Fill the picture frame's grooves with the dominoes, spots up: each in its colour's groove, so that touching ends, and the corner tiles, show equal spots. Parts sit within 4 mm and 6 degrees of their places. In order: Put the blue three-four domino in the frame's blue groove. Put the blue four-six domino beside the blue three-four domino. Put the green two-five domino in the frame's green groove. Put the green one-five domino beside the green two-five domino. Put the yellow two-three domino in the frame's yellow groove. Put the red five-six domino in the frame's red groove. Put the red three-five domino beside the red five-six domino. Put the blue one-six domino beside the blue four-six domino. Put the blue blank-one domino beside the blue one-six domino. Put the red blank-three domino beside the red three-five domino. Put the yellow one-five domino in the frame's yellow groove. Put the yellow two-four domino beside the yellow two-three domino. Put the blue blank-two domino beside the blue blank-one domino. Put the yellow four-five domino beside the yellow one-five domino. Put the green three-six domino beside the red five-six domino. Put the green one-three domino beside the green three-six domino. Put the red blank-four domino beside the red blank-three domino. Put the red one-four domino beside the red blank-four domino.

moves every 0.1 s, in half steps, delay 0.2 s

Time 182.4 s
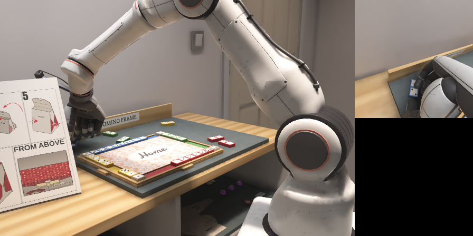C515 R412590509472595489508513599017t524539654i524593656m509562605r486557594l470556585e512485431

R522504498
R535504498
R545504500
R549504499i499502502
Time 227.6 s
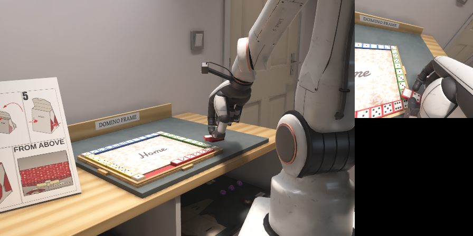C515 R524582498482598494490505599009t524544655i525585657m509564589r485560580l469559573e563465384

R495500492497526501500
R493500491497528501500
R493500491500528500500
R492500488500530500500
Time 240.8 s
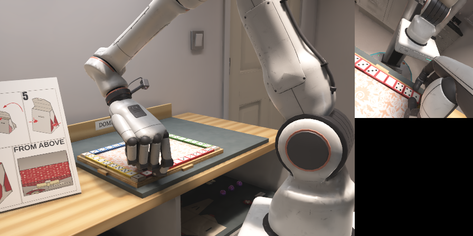C515 R480589449501600503569501428010t524543655i525585657m509564589r486560579l469559572e528472420

R517434489t499491500i498512500m500499508r500498505l501497508
R519416490t499494500m500500509r500498509l501499505
R519410490t500498499m500500508l500500503
R517420489501500498500m500499507r500500505l500500502
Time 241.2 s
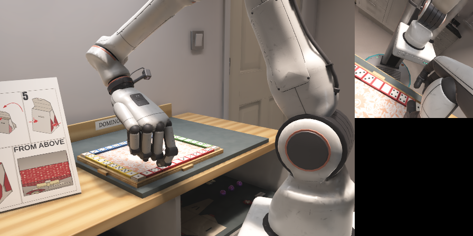C515 R482580448501600502570501428023t524535656i524596657m509562596r486559584l469556577e533470417

R514444492r500500503l500500502
R511470493m500500502r500500503l501500502
R508486496l501500502
Rl501500502
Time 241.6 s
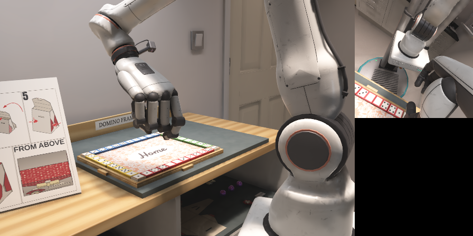C515 R486564446501600503570502428026t524533655i523600657m509562604r486558591l469556581e541466411

Rr500500501
Rl500499502
hold
hold
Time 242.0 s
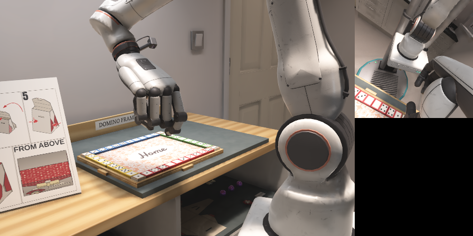C515 R487562445501600503570501428027t524533655i523600657m509562605r486557593l470556583e542466411

hold
hold
hold
hold
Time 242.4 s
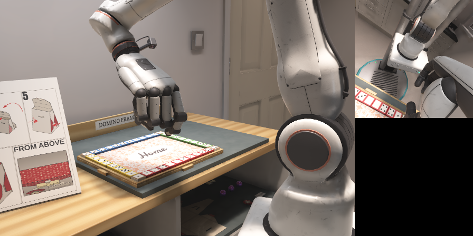C515 R487562445502600503570501428027t524533655i523600657m509562605r486557594l469555585e542466411

hold
hold
hold
hold
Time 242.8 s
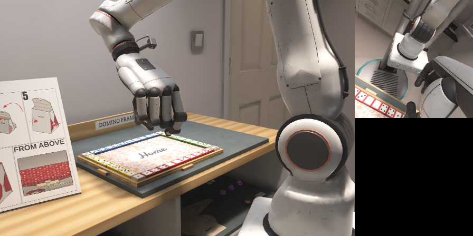C515 R487562445502600503570501428027t524533655i523600657m509562605r486557594l469555585e542466411

done
